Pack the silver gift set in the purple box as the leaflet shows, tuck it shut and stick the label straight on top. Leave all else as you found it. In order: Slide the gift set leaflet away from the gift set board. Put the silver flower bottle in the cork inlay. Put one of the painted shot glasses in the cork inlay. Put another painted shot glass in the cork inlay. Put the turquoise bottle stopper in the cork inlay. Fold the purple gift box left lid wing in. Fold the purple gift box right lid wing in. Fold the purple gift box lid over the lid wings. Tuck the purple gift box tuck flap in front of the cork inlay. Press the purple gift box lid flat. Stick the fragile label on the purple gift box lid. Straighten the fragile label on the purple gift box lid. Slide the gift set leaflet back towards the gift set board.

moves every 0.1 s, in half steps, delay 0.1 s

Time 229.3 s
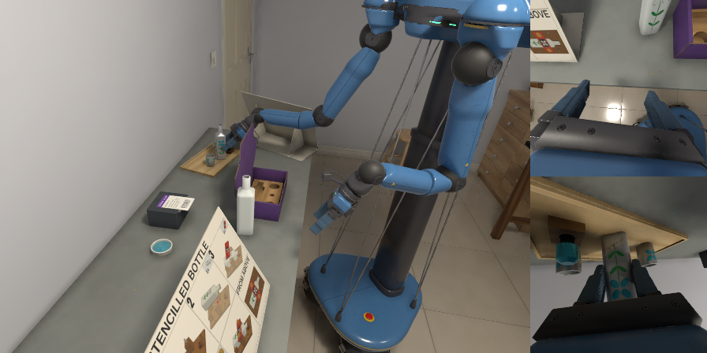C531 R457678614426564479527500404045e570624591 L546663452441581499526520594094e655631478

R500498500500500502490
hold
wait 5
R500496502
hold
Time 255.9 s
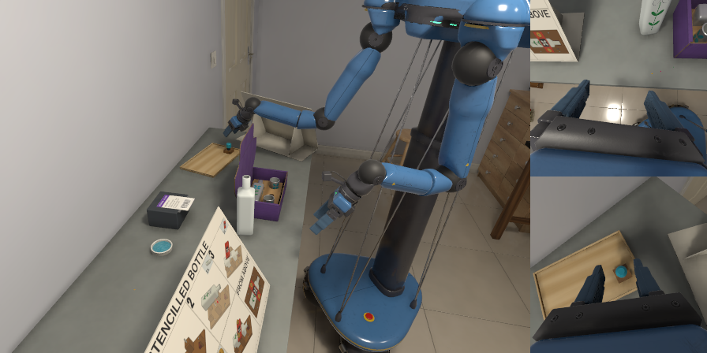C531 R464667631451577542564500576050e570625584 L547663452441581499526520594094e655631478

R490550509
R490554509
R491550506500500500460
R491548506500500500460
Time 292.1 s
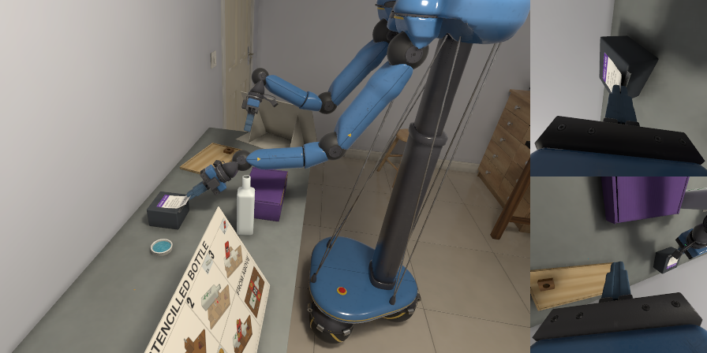C531 R488642581480589460498458409000e575616610 L439671497419554477557582492000e565622508

L484446502
L483438504
L492436508
L530450521500500502500
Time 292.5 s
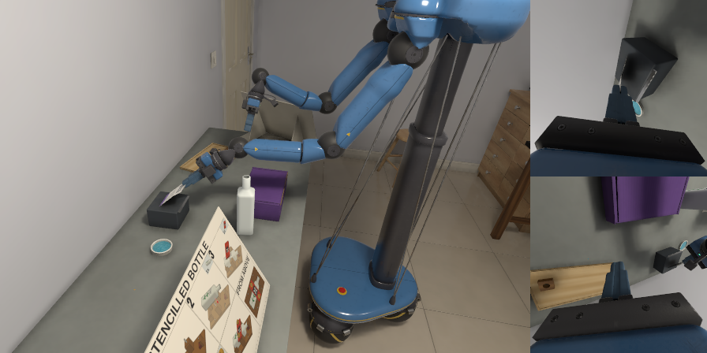C531 R488642581480589460498458409000e575616610 L436656498419554477557582492000e564621509

L573470537
L600482545499502502500
L609490549
L610496551500502502500
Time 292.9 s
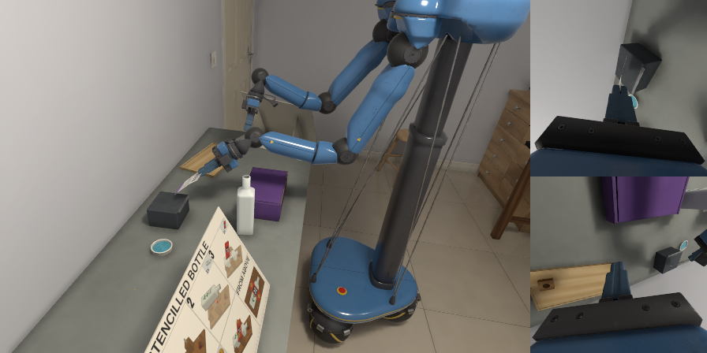C531 R488642581480589460498458409000e575616610 L453652506418553477556583491000e577627510

L607500550
L607502550500502500500
R501502496500496502500 L607502550
R509516471504478516500 L610502551
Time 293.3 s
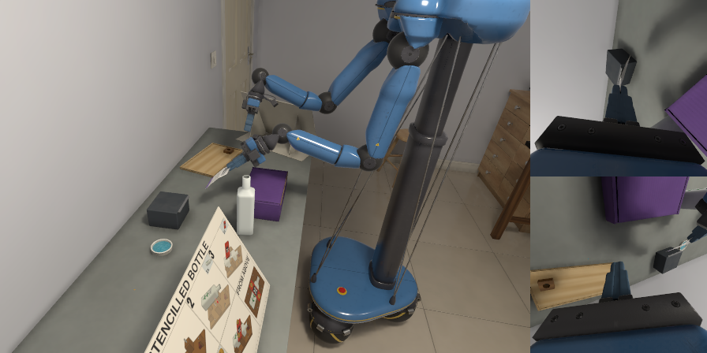C531 R488642581480589460499458409000e575616610 L477651517418553479555583491000e599632509

R519530444508456531500 L610502551500502498500
R524540424510442541500 L611504549
R528544413511434545500 L607504548
R529548410512432547500 L591504541
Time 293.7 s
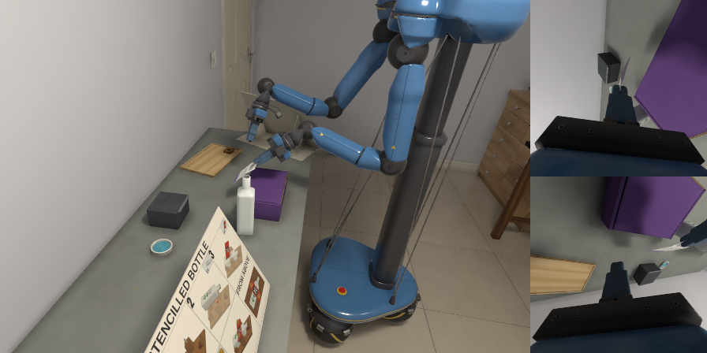C531 R493651565472585456547472416000e585621605 L504652529418553479556582490000e620631500

R528548413510432547500 L570504532500502498500
R526542421508440541500 L537504518
R521532437506450533500 L512502507
R512518464505472519500
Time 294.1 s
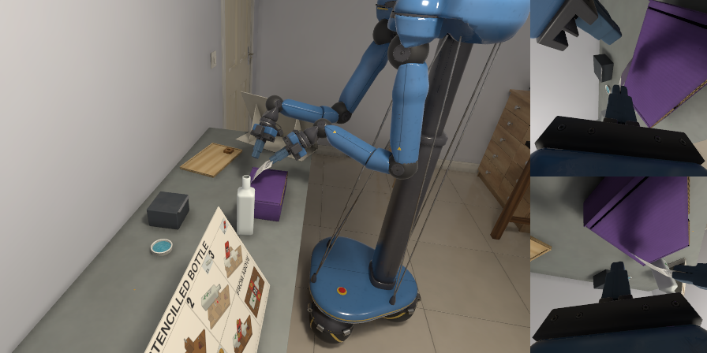C531 R498659549469580449582495443000e591624603 L513652533418554480556582489000e623630495

R503506489501492506500
hold
hold
R500500502500500500500
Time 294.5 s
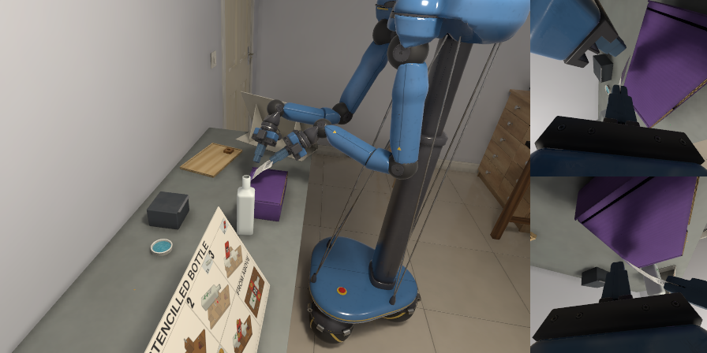C531 R499661546469579447586500449000e593625602 L513652533418554480557582489000e623630495

hold
L504506509
L508520525502500501500
L512530530
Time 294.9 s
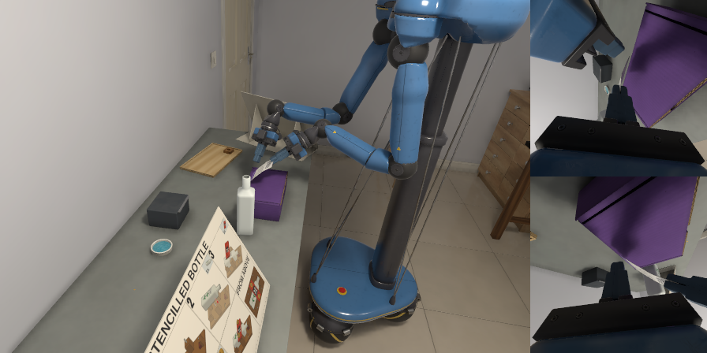C531 R499661546469579447586500449000e593625602 L514655536418554480556582490000e622630495

L512534522
R500508490 L513534509
R497522472 L517534502
R496534460 L520536497
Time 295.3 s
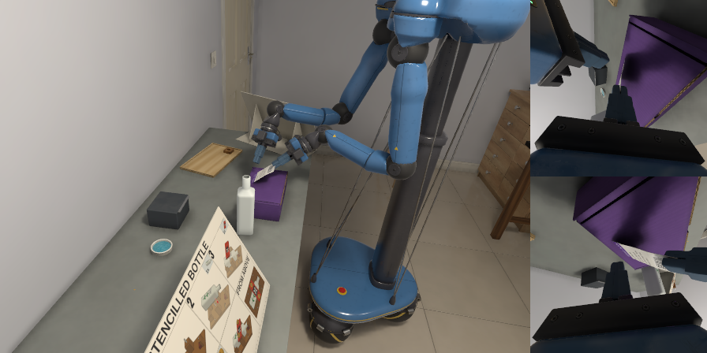C531 R499663543469579447586500450000e592624601 L517662539418553480556582490000e621630493

R495536456500498500500 L519538495
R497534464 L517538496
R498532476498500500500 L514538497
R499528488 L510530500
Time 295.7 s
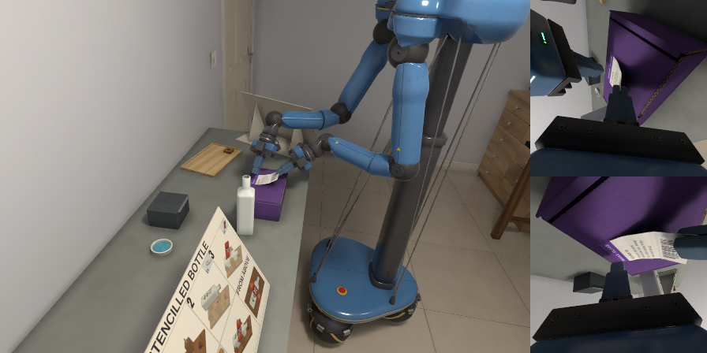C531 R498671535469579446587500450000e590623598 L521671538418553480556582490000e623630491

R499524496 L506514500
R500516500
R502506501
hold
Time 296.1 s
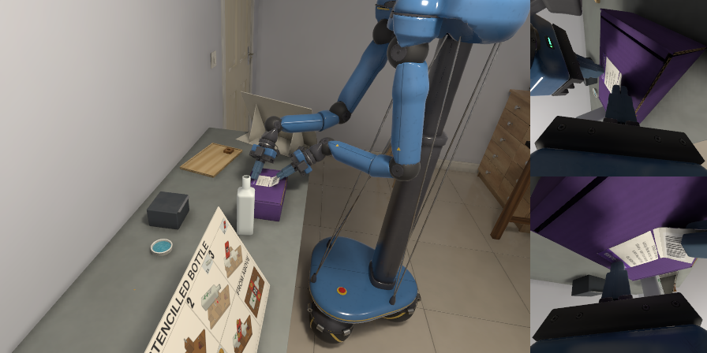C531 R498674535469578446587500450000e589622597 L522673538418553480556582490000e623630491

hold
L502498501500498498512
hold
L500498500
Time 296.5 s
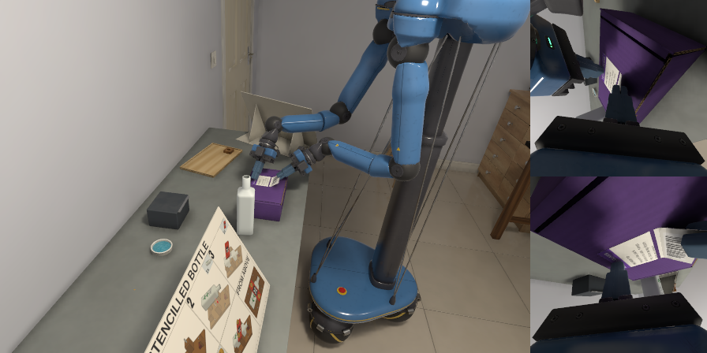C531 R498674535469578446587500450000e590623597 L522673538418554480556582490000e623630491

L500498500500500500500
hold
hold
hold
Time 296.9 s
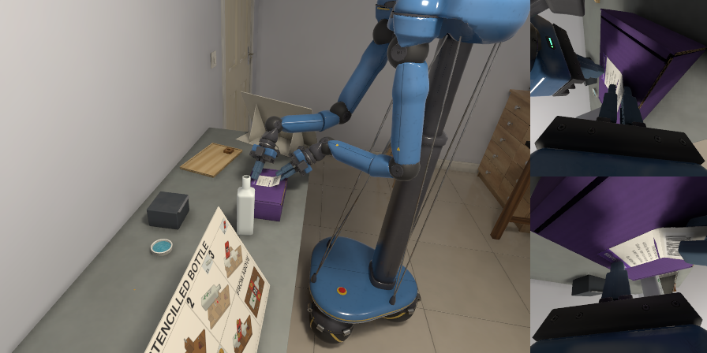C531 R498674535469578446587500450000e590623597 L522673538418554480556582490012e623630491

hold
L514498497
L537494493
L554494485
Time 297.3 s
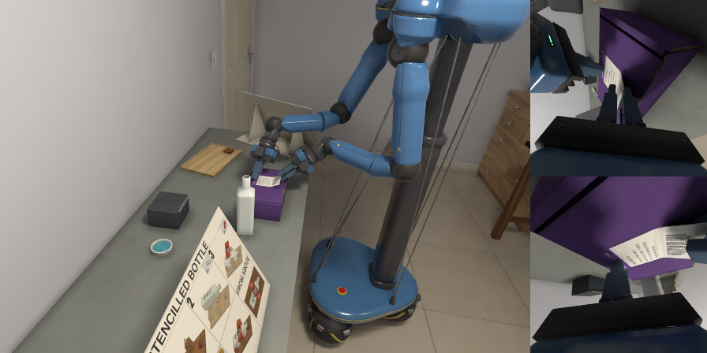C531 R498674535469578446587500450000e590623597 L526672537418554480556582490012e624629488

L564506476
L556526476
L531548482
R510506500 L504550491
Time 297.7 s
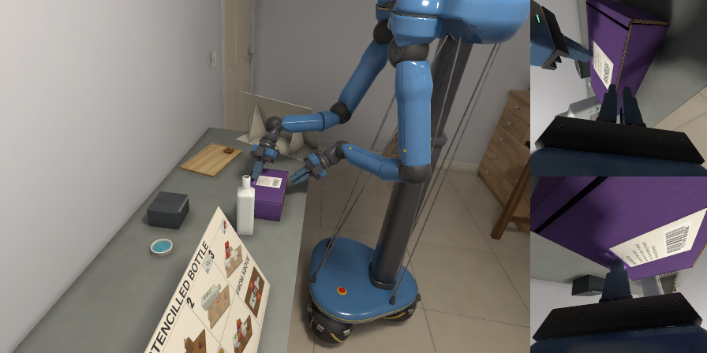C531 R498674535469578446587500450000e590623598 L536676533418554480556582490012e626626479

R528506495 L484534500
R546506493 L480516503
R551508491
R551508491 L496502501
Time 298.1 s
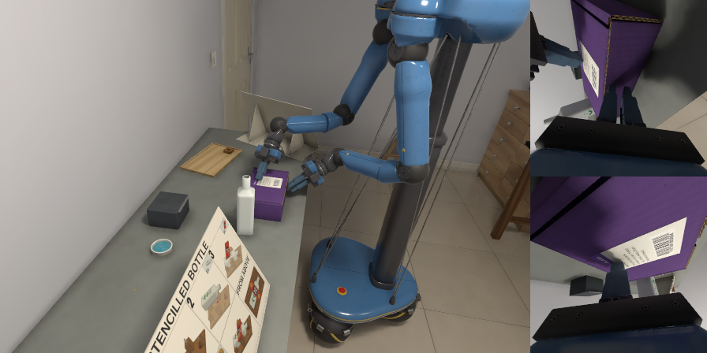C531 R505674534468578446586501450000e596626599 L534682533418554480556582490012e626627481

R551510491
R549510490
R549510492
R549508492
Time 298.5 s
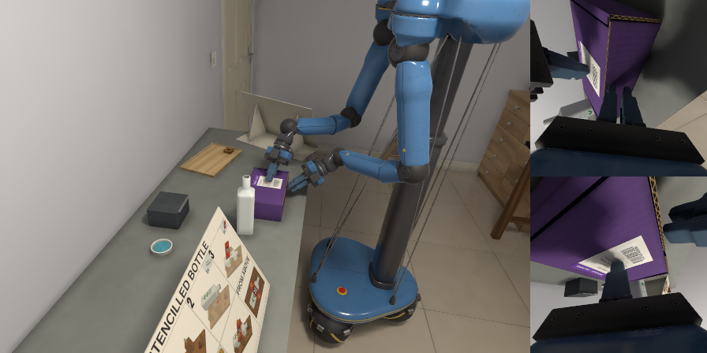C531 R513675532468578446586501450000e602628600 L534682533418554480556582490012e626627482

R548506492
R537506493
hold
hold
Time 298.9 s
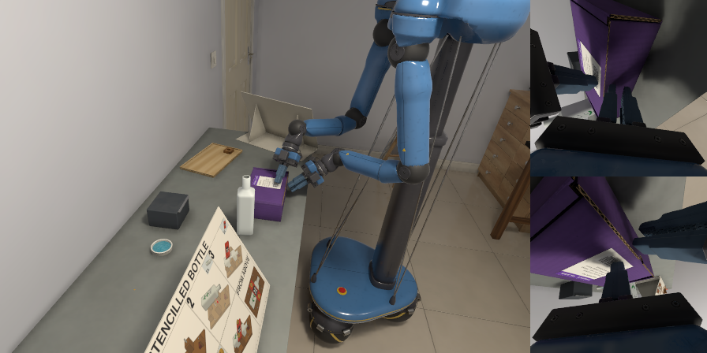C531 R521675531468578446587501450000e609630602 L534682533418554480556582490012e626627482

hold
R511472510 L515482476
R518438524 L529460452
R531422550 L535442432
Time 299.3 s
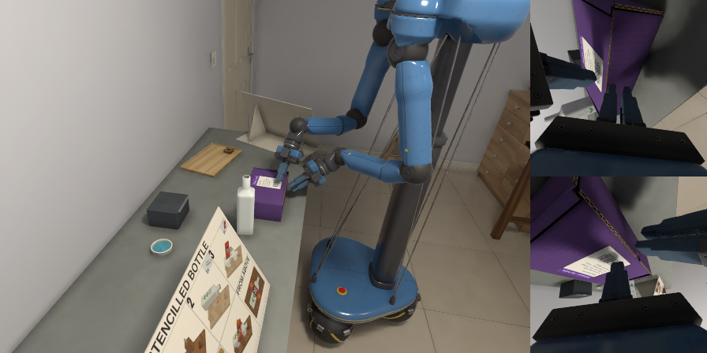C531 R523669534469578446587500450000e611630604 L537678528418554480557582490012e630624476

R547424575500500500540 L532428420500500500540
R557426587500500500540 L528424415500500502540
R555428587500500500540 L527426417499500502540
R546438577500500500540 L521436429498498500540
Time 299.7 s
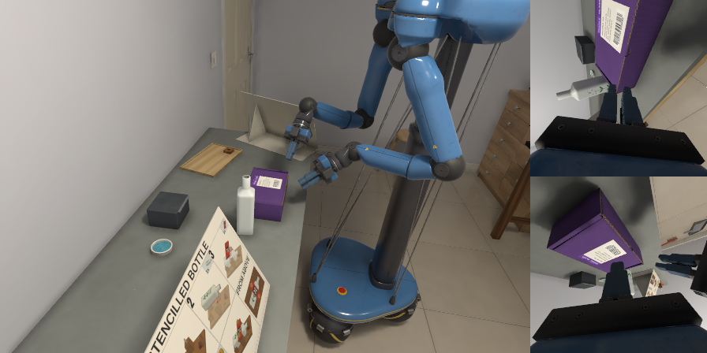C531 R535652551469578446586500450003e623632611 L544662509418554480557582490012e651613471

R536452561500500500540 L515450443500498500540
R521472534501498498540 L508472467500500502540
R507490511501500498540 L501490487499500502536
R498498500500500500529 L497500497
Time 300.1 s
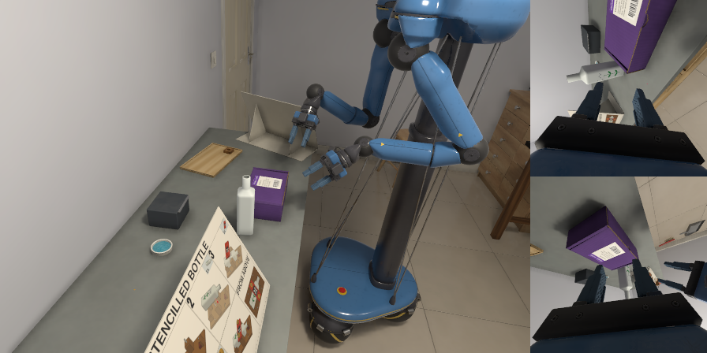C531 R540646560469579446587500450053e627632613 L546655502418554480556582491054e665607482

hold
hold
hold
hold
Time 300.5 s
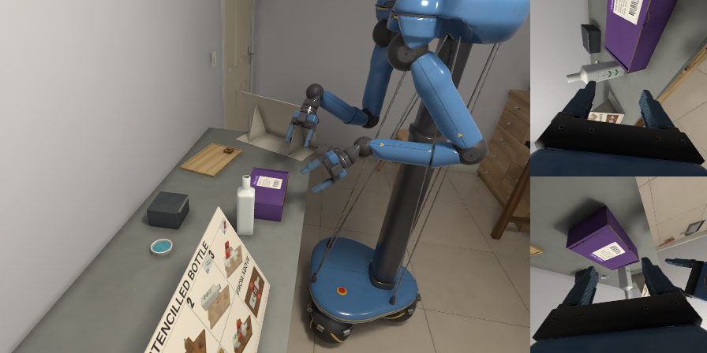C531 R540646559469579446587500450075e627632613 L546655501418554480556582490075e665607482

hold
R518522516 L489490538496514499469
R539546534 L479478580492528500500
R553562547 L473472606490536500500
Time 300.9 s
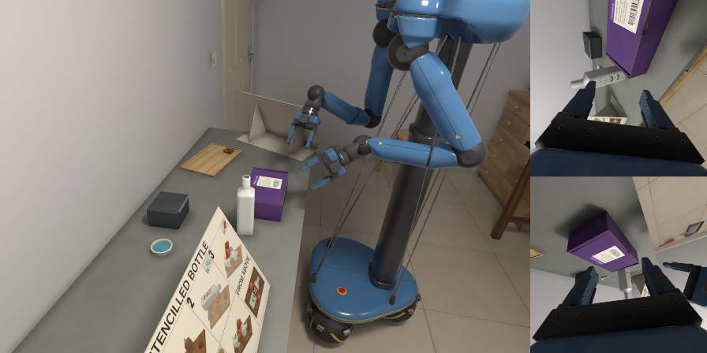C531 R543649562469579446587500450075e630632614 L544653508417553485555582484075e662608478

R561572553 L468470621489542499500
R566578558 L468468628487546499500
R563576556 L468466629488546501500
R555564548 L470468629488546501500
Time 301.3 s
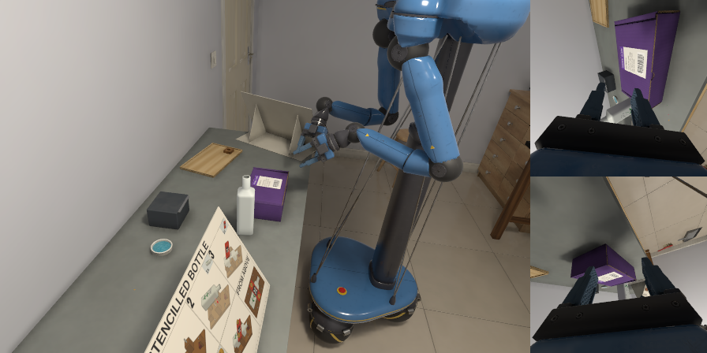C531 R556665574469578446587500450075e650629617 L537647534415553507546579460044e643617470

R542548535 L470468627487546499500
R523526519 L470470627487546499500
R508510506 L470470627489546499500
L472470627489546499500
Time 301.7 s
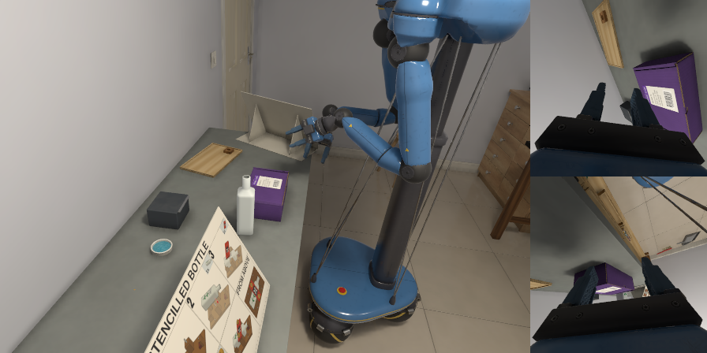C531 R564674580469578446587500450075e662626615 L530639566423555533526573437044e624629488

L472468627488546501500
L474468626488546501500
L478470625488544501500
L479472625488544501500
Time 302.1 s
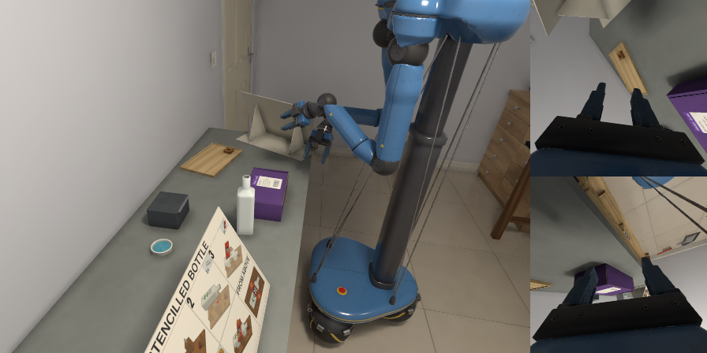C531 R564674580469579446587500450075e662626615 L525633591435558549505568427044e611632503

L484472626488544501500
L490474626488542501500
L496476627486542503500
L501482628487540505500
